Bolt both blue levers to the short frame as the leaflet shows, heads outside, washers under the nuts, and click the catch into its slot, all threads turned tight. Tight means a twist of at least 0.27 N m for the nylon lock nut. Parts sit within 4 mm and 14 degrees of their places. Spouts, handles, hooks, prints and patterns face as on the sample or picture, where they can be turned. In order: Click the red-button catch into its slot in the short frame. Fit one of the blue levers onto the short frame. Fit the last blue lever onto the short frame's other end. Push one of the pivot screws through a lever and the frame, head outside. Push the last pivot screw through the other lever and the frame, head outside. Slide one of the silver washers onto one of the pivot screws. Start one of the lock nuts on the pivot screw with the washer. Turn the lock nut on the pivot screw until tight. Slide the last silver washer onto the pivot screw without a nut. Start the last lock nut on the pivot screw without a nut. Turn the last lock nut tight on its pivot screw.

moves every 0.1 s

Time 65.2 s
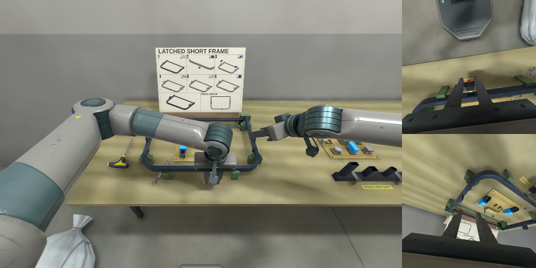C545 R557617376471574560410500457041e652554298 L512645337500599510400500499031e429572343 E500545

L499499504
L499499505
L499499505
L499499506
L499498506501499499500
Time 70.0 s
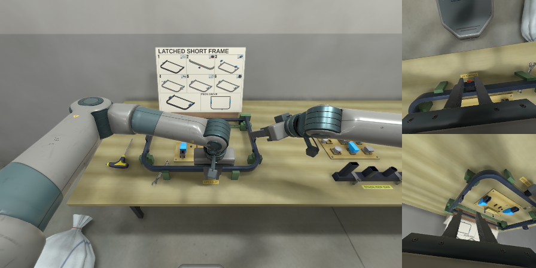C545 R557617376471574560410500457041e652554298 L511645342500600510400500499031e427572343 E500545

L499497505
L499499499
L499498497
hold
hold
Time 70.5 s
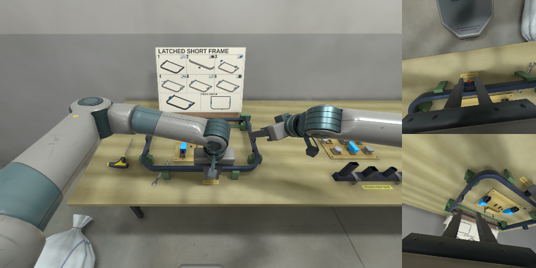C545 R557617376471574560410500457041e652554298 L511645342500599510400500498031e427572343 E500545

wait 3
L499497498
L499497497
L499497498
L500497501
L500497504
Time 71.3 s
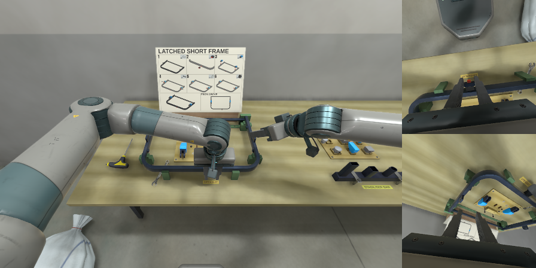C545 R557617376471574560410500457041e652554298 L512645342500600510400500499031e427572343 E500545

L499499499
L499498498
hold
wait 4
L500497499
L500497498
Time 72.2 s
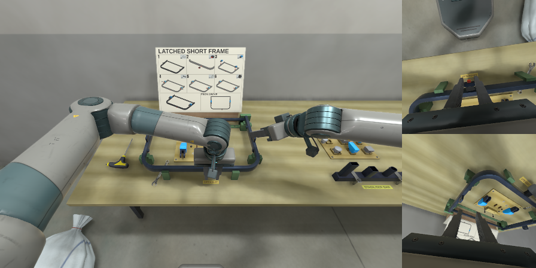C545 R557617376471574560410500457041e652554298 L512645341500599510400500498031e427572343 E500545

hold
L500496499
L500496501
L500496503
L499499499
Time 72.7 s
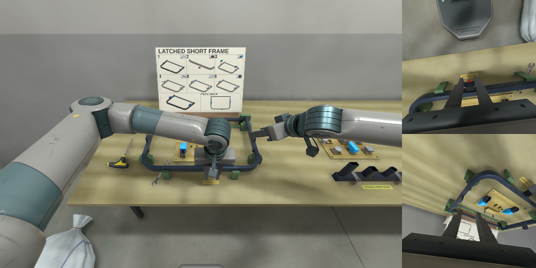C545 R557617376471574560410500457041e652554298 L512645341500600509400500499031e428572343 E500545

L499499499501500500500
hold
hold
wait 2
L499499498
hold
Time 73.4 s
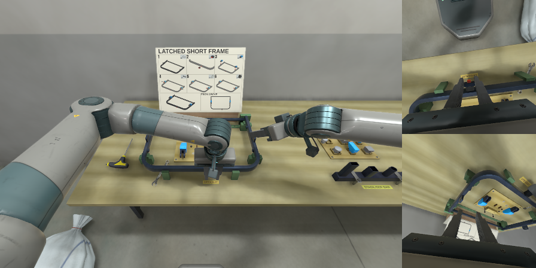C545 R557617376471574560410500457041e652554298 L512645341499600510400500499031e428572343 E500545

L499499497
L498501498
L499502499
L499502502
L499501504
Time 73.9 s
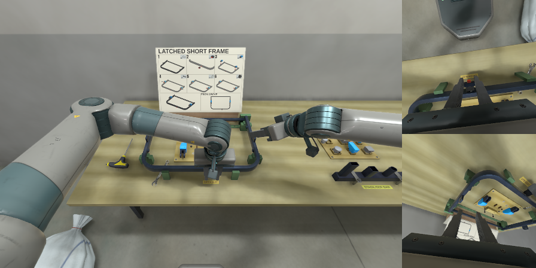C545 R557617376471574560410500457041e652554298 L512646341499600510400500499031e428572343 E500545

L499500505
L499499499
hold
hold
hold
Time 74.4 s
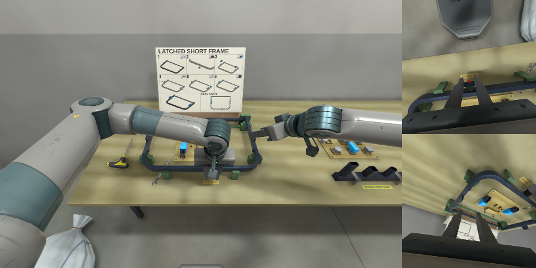C545 R557617376471574560410500457041e652554298 L512646342499599510400500499031e428572343 E500545

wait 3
L499499500
L499499502
L499499503
L499499505
L499500506
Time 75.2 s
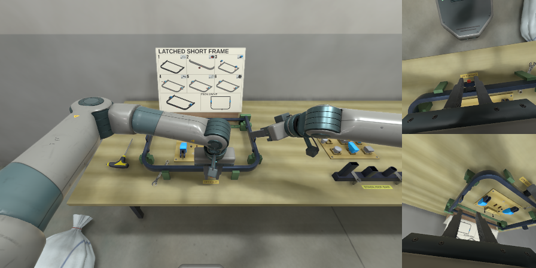C545 R557617376471574560410500457041e652554298 L512645343500600510400500499031e428572344 E500545

L499500507
L499500506
L499500505
L499500504
hold
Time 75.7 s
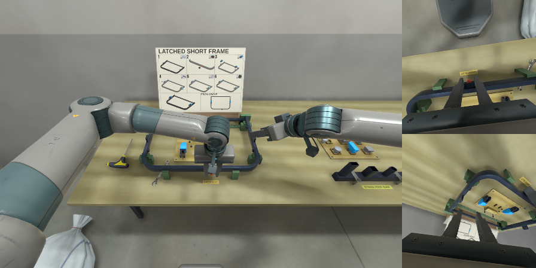C545 R557617376471574560410500457041e652554298 L512646345499600510400500499031e427571344 E500545

hold
L499499499
L499500499
hold
hold
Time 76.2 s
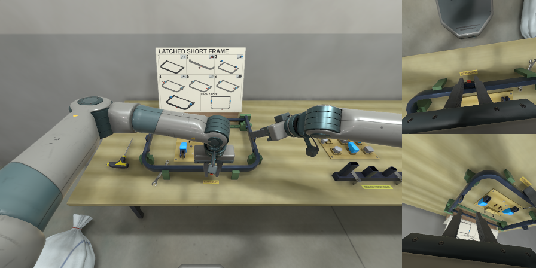C545 R557617376471574560410500457041e652554298 L511645345499600510400500499031e427571344 E500545

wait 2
L499500500
L499500503
L499500506
L499500508
L499500508
L499500509
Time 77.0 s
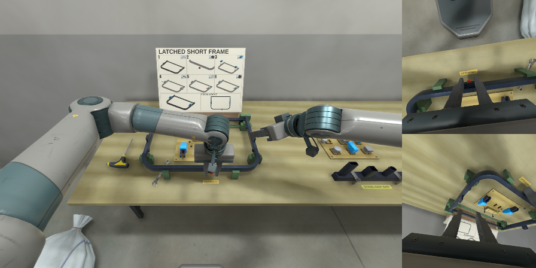C545 R557617377471574560410500457041e652554299 L511645346499600509400500499031e427571344 E500545

hold
L499500510
hold
hold
L499500503501500500500
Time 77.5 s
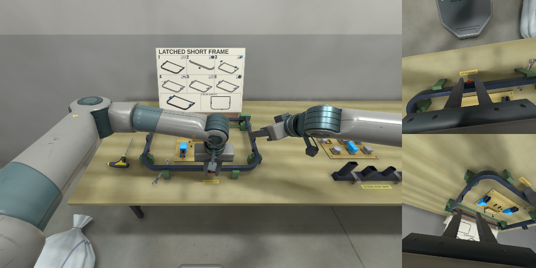C545 R557617377471574560410500457041e652554299 L511645346499600508400500499031e427571345 E500545

L499500504502499500500
L499500502
L499500501
L499500500
hold
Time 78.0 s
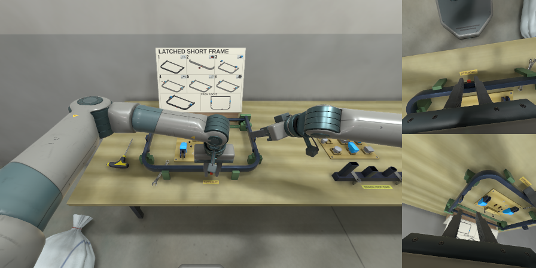C545 R557617377471574560410500457041e652554298 L511645345500600509400500499031e427571344 E500545

hold
L499500499
L499500498
hold
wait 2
L499500498500499500514
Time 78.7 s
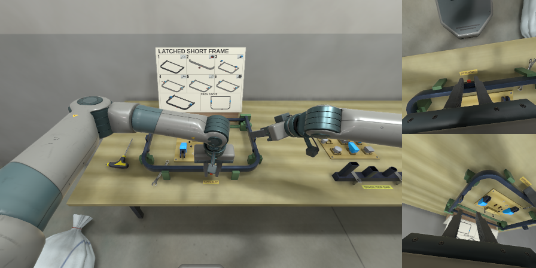C545 R557617376471574560410500457041e652554298 L511645345500600510400500499032e427571343 E500545

hold
hold
hold
L500497498
L499492496
R496501500500501500500 L499481494
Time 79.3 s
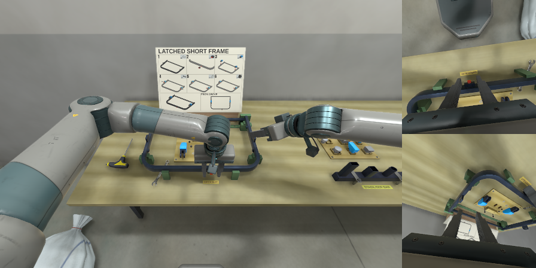C545 R557617376471574560410500457041e652554298 L511645344499600510400500498045e427571343 E500545

R491505501500503500500 L497469494501501499500
R482512504500507499500 L490461498503502498500
R472519507499512499500 L478461505506504497500
R462523510499517499500 L464468514509507497500
R455522512500520500500 L453475522513510496500
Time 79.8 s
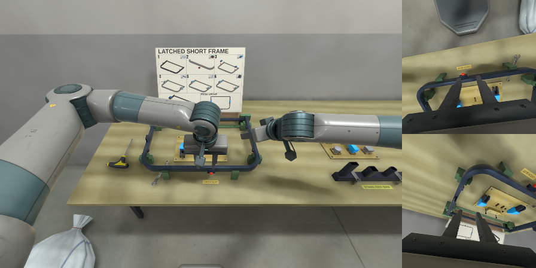C545 R549623379479575562405500468041e643559310 L505631345503599516400502502045e419562344 E500545

R453520512501520500500 L446482526515511495496
R456519511501519500500 L442486528517512494500
R463522509501515500500 L440488528518512495500
R470528507501510500500 L440489529519513496500
R478529505501506500500 L441488529519512496500
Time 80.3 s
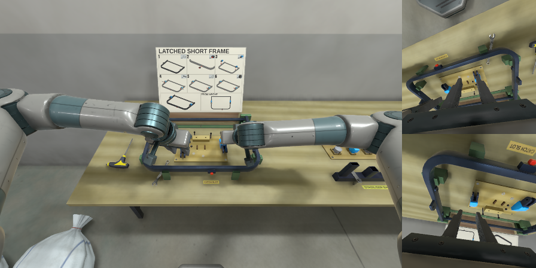C545 R532634384495575566400500493041e620571328 L480625358516590540403507523041e388559331 E500545

R485525503e477516510 L441487528519511497500
R492516501500502500500 L442486527518510497500
R496508500 L444486526516509498500
L447487525513508498500
L450487523511506499500
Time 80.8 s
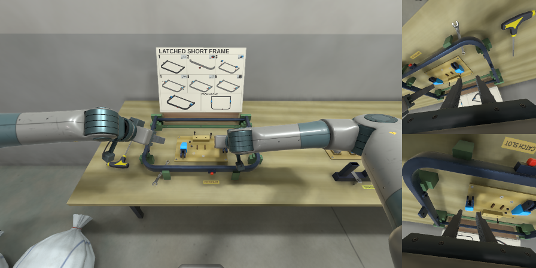C545 R528640385497575567400500496041e614575331 L456619370526578557408503538041e360559307 E500545

L458489519508504499500e470494460
L468492514506502500500e481493473
L480495509
L491497504502500500500
hold
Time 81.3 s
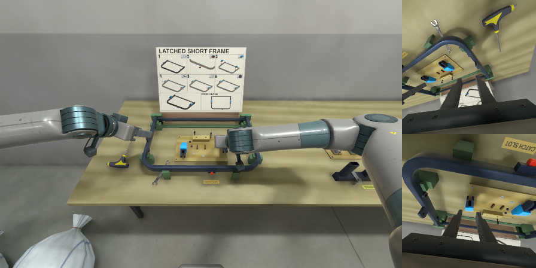C545 R528640385497575566400500496041e614575331 L445617375528574561409501541041e351556295 E500545

hold
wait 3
R502499498 L502499498
hold
hold
hold
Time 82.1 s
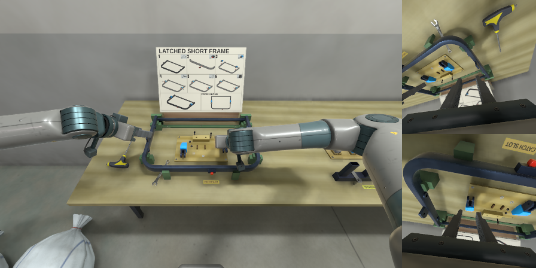C545 R529640384497575567400500496041e614575331 L445617375528574561409501541041e351557295 E500545

R501500499
L501499499
hold
R501501500
R501505500501498500500
R501512501501497500500
R500521501501495500500
R500526502
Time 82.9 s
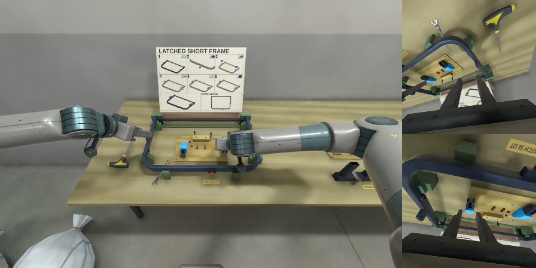C545 R529643385495574567400500493041e615577330 L445617375528574561409501541041e351557295 E500545

R500527501500497500500
R501522500500498500500
R500514499
R501507499
hold
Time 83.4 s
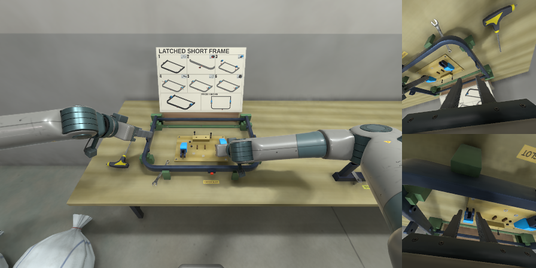C545 R529652385493574567401500490041e615582328 L445617375528574561409501541041e351557295 E500545

hold
hold
R500499499500500500460
hold
hold
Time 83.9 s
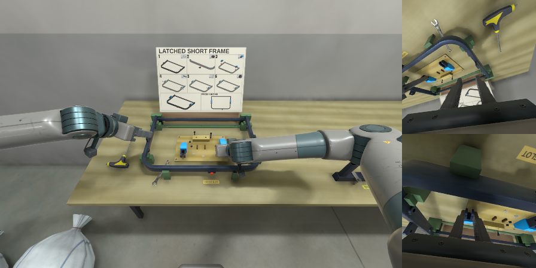C545 R529652385493574567401500490024e615582328 L445617375528574561409501541041e351557295 E500545

hold
hold
R501499499
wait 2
R501492499
R501483499
R506470501
R514461502500502500500
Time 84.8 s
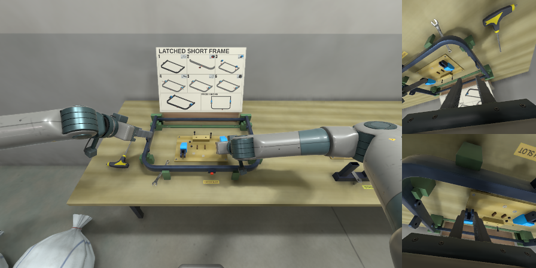C545 R530647386493574567401500489024e616579329 L445617375528574561409501541041e351557295 E500545

R528457504501503500500
R540459506501505500500
R550463507500505500500
R555466509500506500500
R555474508500505500500
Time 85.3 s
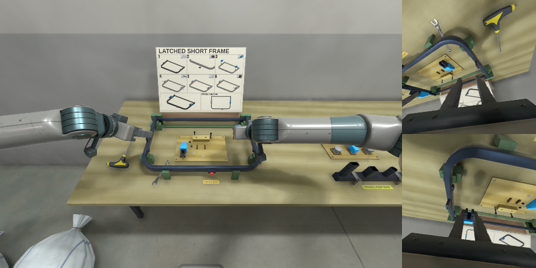C545 R545632388497574567400500495024e629568323 L445617375528574561409501541041e351557295 E500545

R552483508500504500500
R542493507
R531498505
R517501502
hold
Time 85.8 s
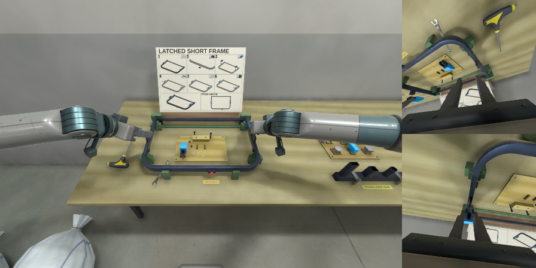C545 R562628392499574567400500499024e639564313 L445617375528574561409501541041e351557295 E500545

hold
R501499499
hold
hold
R500502499500501500500 L508503500500497500500
R500506498499501500500 L517509500500494500500
